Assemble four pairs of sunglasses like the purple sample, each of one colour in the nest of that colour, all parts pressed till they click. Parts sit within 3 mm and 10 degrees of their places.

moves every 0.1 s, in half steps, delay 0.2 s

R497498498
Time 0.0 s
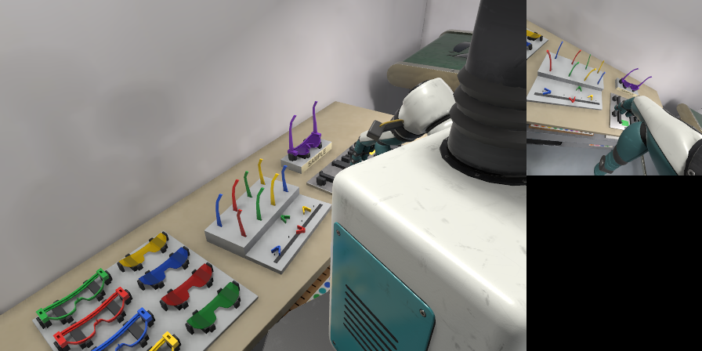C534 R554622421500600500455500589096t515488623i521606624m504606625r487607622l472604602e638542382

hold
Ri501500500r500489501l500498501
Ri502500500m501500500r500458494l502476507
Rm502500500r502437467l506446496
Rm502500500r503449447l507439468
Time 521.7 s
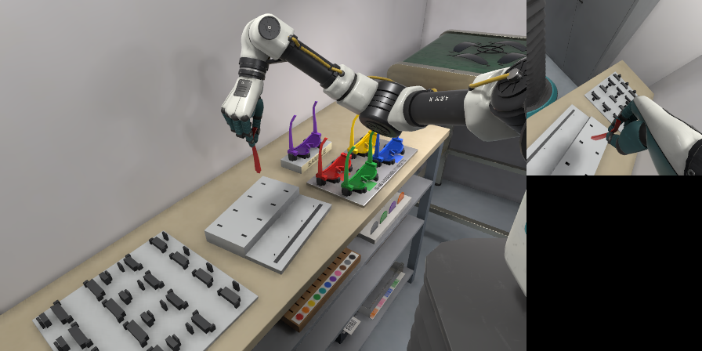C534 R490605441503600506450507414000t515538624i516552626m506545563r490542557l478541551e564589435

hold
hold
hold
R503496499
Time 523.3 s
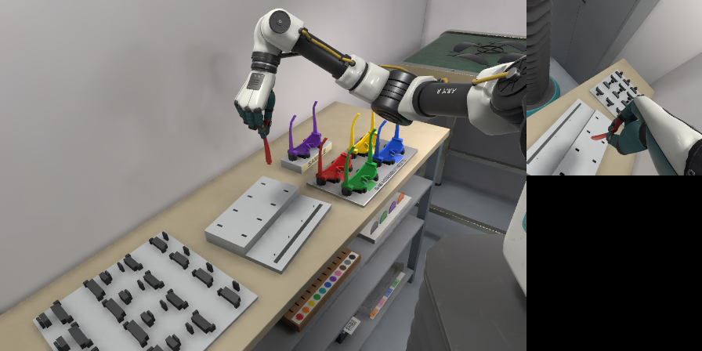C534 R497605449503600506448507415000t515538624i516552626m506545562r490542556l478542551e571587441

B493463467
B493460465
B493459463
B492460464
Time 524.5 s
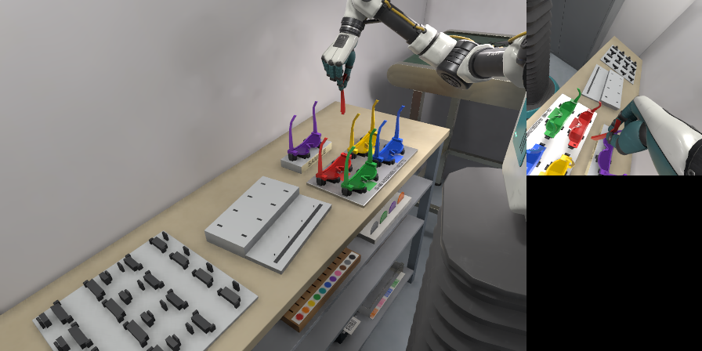C534 R554605512504600505427506432000t515538624i516552626m506545562r490542556l478542551e623587483

hold
hold
hold
hold
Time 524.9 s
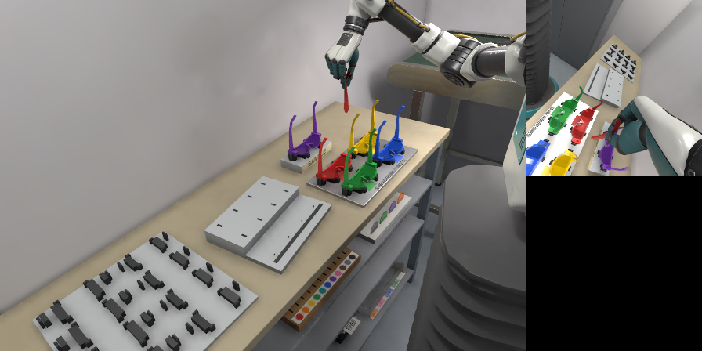C534 R556605513505600505426507433000t515538624i516552626m506545562r490542556l478542551e626587484

hold
hold
hold
hold
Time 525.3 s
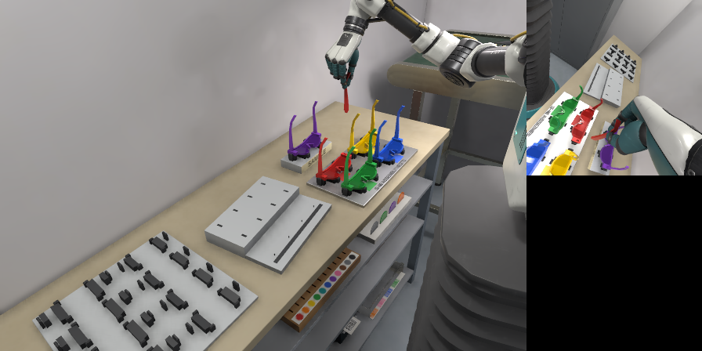C534 R556605513505600505426507433000t515538624i516552626m506545562r490542556l478542551e626587484

R501522494500498500500
R505554491497496501500
R506584494
R502600497
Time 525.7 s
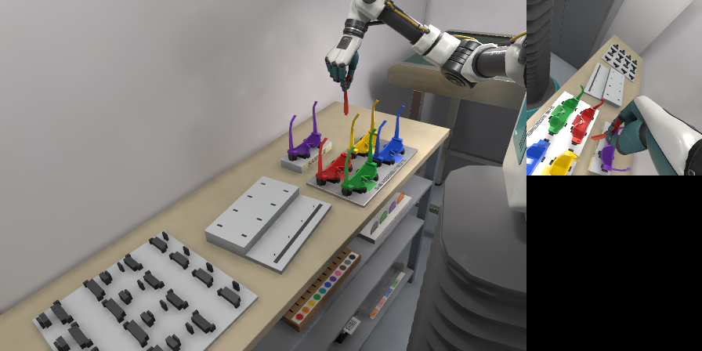C534 R556609513505600505427507432000t515538624i516552626m506545562r490542556l478542551e626588484

R499606497
R499598497
R500574496
R500548496
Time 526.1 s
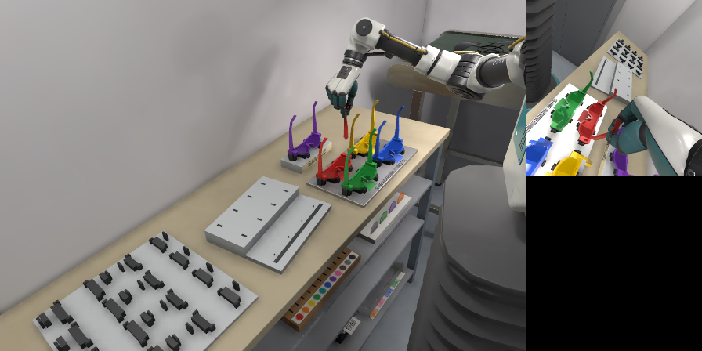C534 R556631513504600503428505431000t515538624i516552626m506545562r490542556l478542551e629595481

R501522498
R501502498
hold
hold
